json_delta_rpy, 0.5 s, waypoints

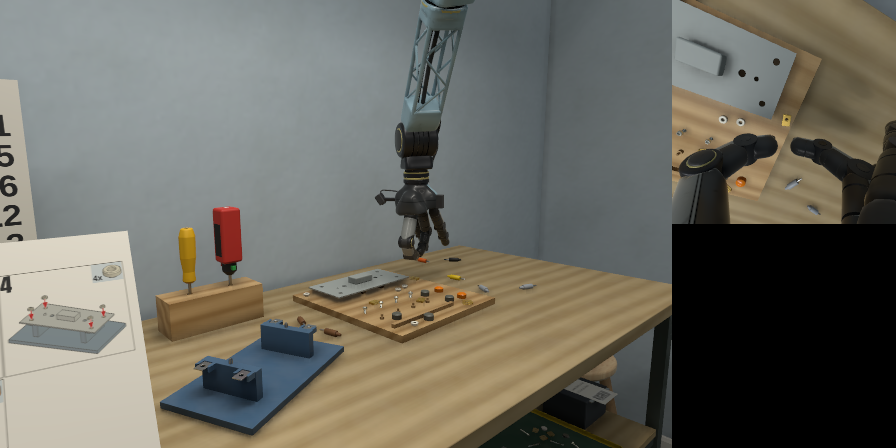R 620 -569 73, -1 -3 -100, -7 -100 3, 15, tips 0 -20 158, 30 125 156, 0 18 160, -30 125 156. Camera 296 537 349, 43 -89 -17, -90 -43 -2

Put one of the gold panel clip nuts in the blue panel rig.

{"arm": {"position": {"x": -1.6, "y": -5.4, "z": -59.0}, "rotation": {"roll": -0.9, "pitch": -0.4, "yaw": -1.0}, "thumb": {"thumb_x": 0.0, "thumb_y": 0.6, "thumb_z": 0.0}, "index": {"index_x": 0.0, "index_y": 0.4, "index_z": 0.4}, "middle": {"middle_x": 0.0, "middle_y": 0.5, "middle_z": 0.0}, "ring": {"ring_x": 0.0, "ring_y": 0.4, "ring_z": 0.4}}}
